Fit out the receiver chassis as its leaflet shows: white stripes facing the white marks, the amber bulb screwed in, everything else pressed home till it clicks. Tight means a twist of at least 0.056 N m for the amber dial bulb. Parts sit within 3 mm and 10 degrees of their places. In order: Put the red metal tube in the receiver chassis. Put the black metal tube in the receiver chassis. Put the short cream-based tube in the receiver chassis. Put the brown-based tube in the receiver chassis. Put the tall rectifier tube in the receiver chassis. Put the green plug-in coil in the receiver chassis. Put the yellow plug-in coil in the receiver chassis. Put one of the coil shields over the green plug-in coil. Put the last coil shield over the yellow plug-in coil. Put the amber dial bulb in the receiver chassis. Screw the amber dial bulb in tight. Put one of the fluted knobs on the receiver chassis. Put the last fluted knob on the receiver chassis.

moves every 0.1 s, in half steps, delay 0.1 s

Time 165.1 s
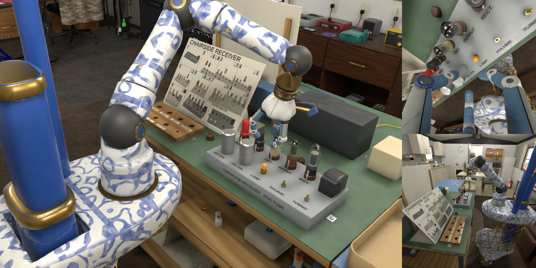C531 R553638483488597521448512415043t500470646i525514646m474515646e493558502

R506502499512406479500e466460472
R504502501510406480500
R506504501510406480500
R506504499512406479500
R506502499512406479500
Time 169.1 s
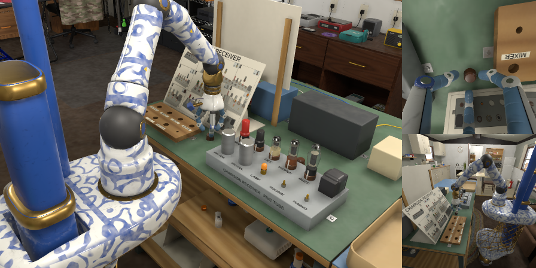C531 R514672552500600500491500600043t500470646i525514646m474515646e474556509

R505532505
R505534503
R504528501
R504518499
hold
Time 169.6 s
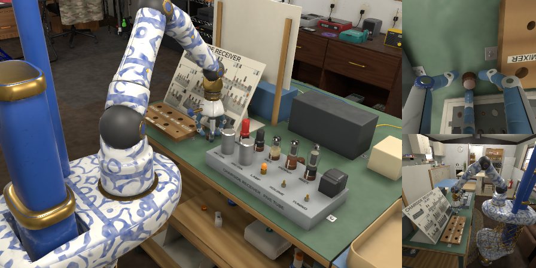C531 R514678552500600499492501600043t500470646i525514646m474515646e476560512

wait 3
Rt500502500i499500500m502499500
R504500501t500504500i497499500m504498500
R504502501t500504500
R502506500t500504500i497498500m504498500
Rt500504500i497498500m504498500
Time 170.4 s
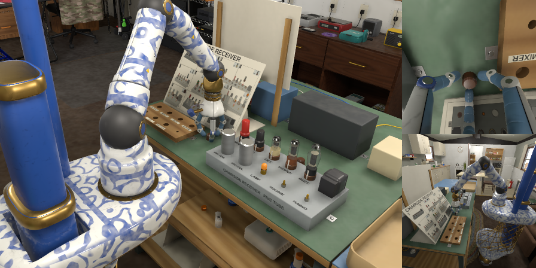C531 R515679553500600500492500600037t500474646i523513646m477513646e476560512

Rt500504500m504498500
Rt500504500i497498500m504497500
Rt500504500i497498500m504497500
Rt500502500m501499500
Rt500503499i496498499m505497498
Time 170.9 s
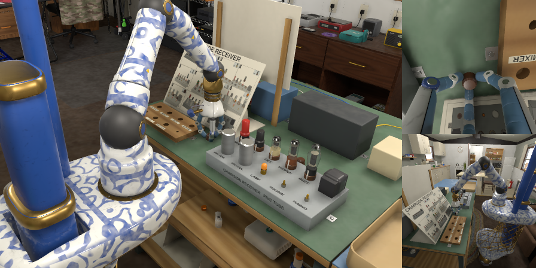C531 R514679552500600500492500600027t500479647i520511646m482511647e476560512

Rt500509496i489494495m512493494
Rt500515493i482490490m519489489
Rt500515492i481489489m520489488
R504500499t500514493
R504490499
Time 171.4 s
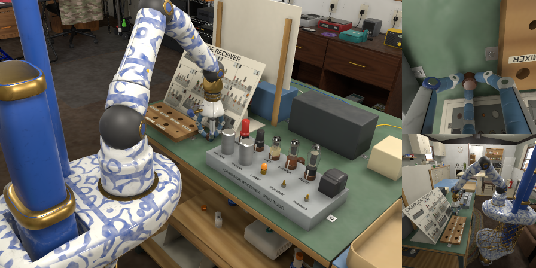C531 R514679552500600500492500600024t500481646i519511646m483510646e476560512

R502478500
R502456502t500509496i488493494m513493493
R504436501
R504418501t500510496i487492494m514493493e461464467
R504406499t500512495i484491492m517491491e461462461
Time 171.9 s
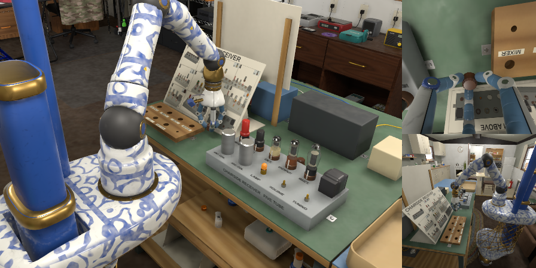C531 R515667552500600500492500600024t500481646i519511646m483510646e474555507

R512406487t500513494i483490491m518490490e470460453
R522416469t500514493i482490490m519490489e480462451
R536442446498498500500e490466451
R548470425498496500500e498470451
R556490413500496502500e503476456
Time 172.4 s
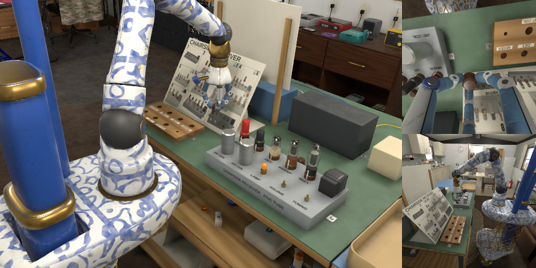C531 R520645543501600500490500600024t500481645i519511646m483510646e471545494

R555498411500496500500
R554502414498496500500
R554502414498496500500
R555502411498496500500t500511495i485491492m516492491
R555502411498496500500t500509496i488493494m514494493
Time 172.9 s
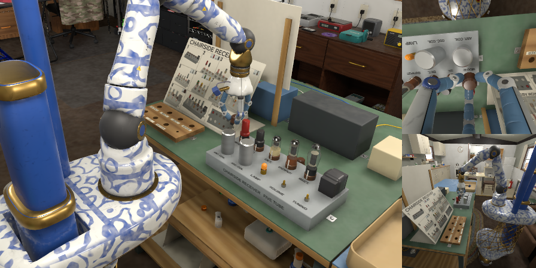C531 R535643519500600501486499599024t500481645i519511646m483510646e476541484

R556502413500496500500
R556502413500496500500
R554502414t500510495i485491492m515492492
R556502413498496500500t500512495i483490491m517491491e507496482
R556502413t500514494i481489490m519490490e509498484
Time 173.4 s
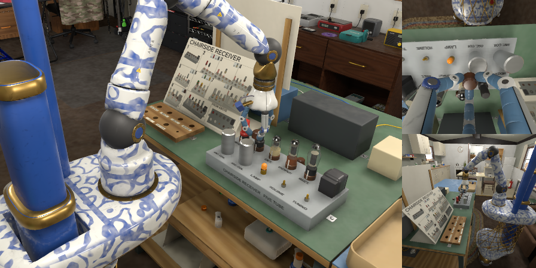C531 R549643494500600501483499599024t500481645i519510646m484510646e484540478

R556502413500496498500t500512495i483491491m517491491e512498481
R557506411500496498500t500510495i485492492m515492492
R554516415t500509496i486493493m514493493
R541544441500498500500t500511495i484491492m516491492
R527570462t500510496i486493493m514493493
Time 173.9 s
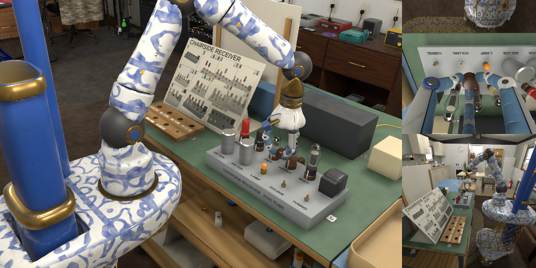C531 R564645471500600501479499598024t500481646i519511645m483510646e495544476

R513568483t500511495i484491492m516492492
R505550495498500498500t500513494i482490491m518491490
R504528499t500514493i481490490m519490489
R504512501t500511495i484491492m516492492
Rt500509496i488493494m513494493
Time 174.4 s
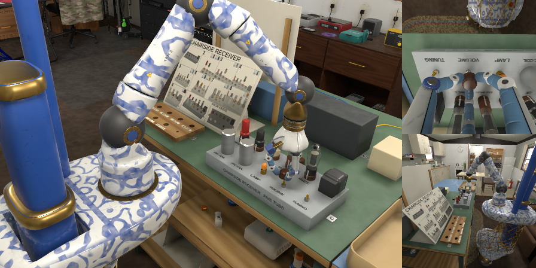C531 R566658468500600500479500598024t500481646i518511645m483510646e504549477

hold
R504504499
hold
hold
R508510498500500498500
R509516496
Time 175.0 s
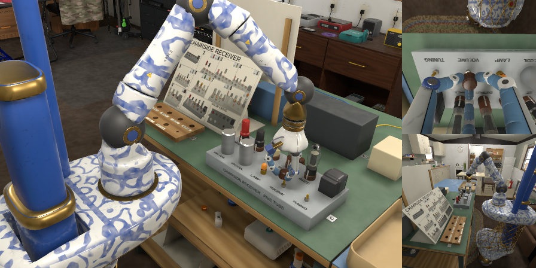C531 R566658468501600500479500598024t500481646i519511645m483510646e504549477

R507518496
R506516499
R504516499
R504516499
R504514499
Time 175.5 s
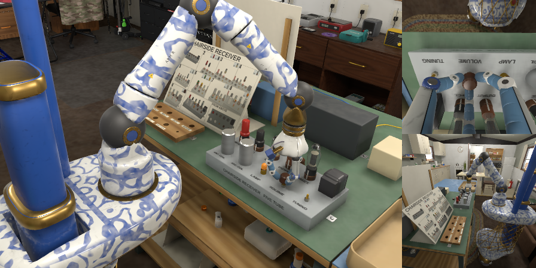C531 R566662467502600500479500598024t500481646i519511645m483510646e506551477

R504512501
R504508501
hold
R504504499
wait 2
R504510499
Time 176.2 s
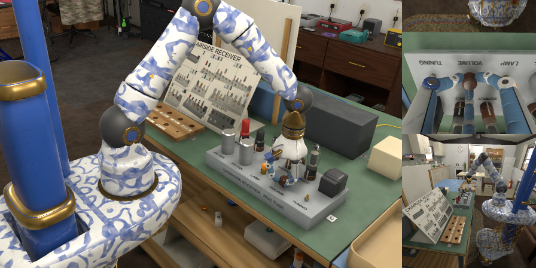C531 R566664467502600500479500598024t500481646i519511645m483510646e507552477

R504516499
R504520499
R504524499t500510496i485491493m515492493
R504524499t500512495i483490492m517491492
Rt500513494i482490491m519489490
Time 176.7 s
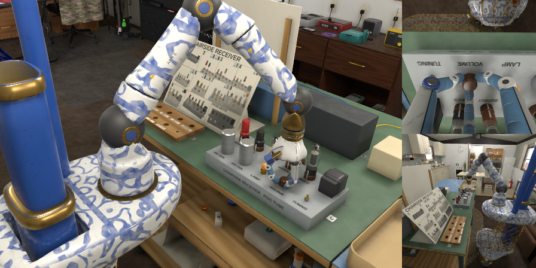C531 R566665467502600500479500598024t500481645i518511645m483510645e508552477

R504516499
R504508501e477488507
R504500499500500500500e473484508
R504494499
R504494499t500511495i485491493m516491492
Rt500513494i483490491m518490490
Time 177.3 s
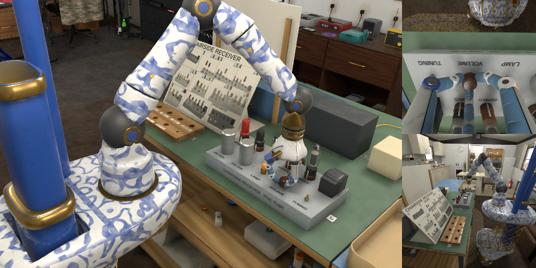C531 R566665467502600500478500598024t500481645i518511645m483510645e507552478

Rt500514493i482490490m519489489
hold
Rt500511495i486492493m515492492
R504498499t500504499i495497498m505497498
R504502499t500499500i501500500m499500500
R504500499t500499500i501501500m499501500
R504496499t500498500i501501500m499501500
R504476499t500498499i501501499m498501499
R504454501t500494500i505503500m494503500
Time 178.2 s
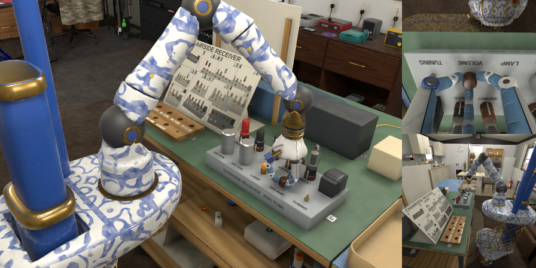C531 R566664467502600500478500598029t500479646i521512646m481511646e507551478

R507430503500502500500t500493500m493504500
R509416506500508502500t500494501
R514426518500520502500
R520448529500530502500
R523470534500536502500
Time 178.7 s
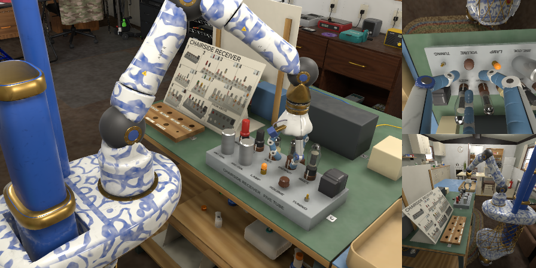C531 R567646468502600501483500599042t500471646i525515646m475515646e498545475

R524486536498538502500e479500527
R523494534498536502500e483502528
R524498536500536500500e484502524
R525502534502538500500
R523504534500536500500
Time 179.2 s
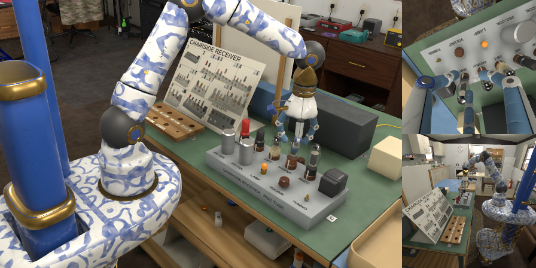C531 R572639478501600500517500599043t500471647i525515646m474515646e499549482

R524502536500536500500
R523500534500536500500
R523502534500536500500
R523502534500536500500
R523502534500536500500
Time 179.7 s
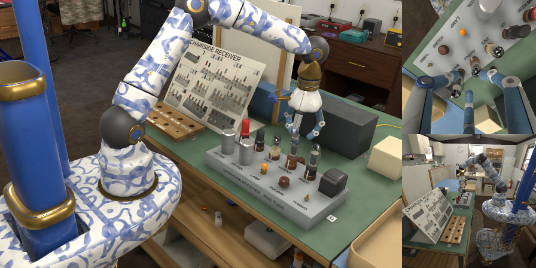C531 R577639489501600499553500585043t500471647i525515646m474515646e503554489

R523502534502536500500
R523502534502536500500
R523502534500536500500
R524502536500536500500e488512529
R526502536500536500500
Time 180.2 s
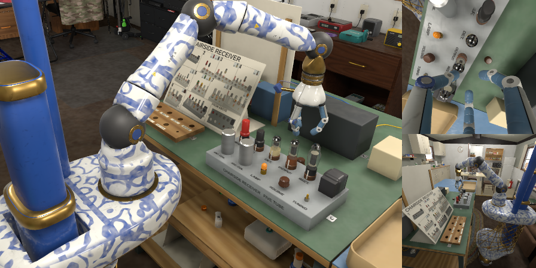C531 R581638497501600500577500564043t500471647i525515646m474515646e506561494

R526502536500536500500
R525504534500536500500
R524508536502536500500
R524514536502536500500
R523528534500536500500
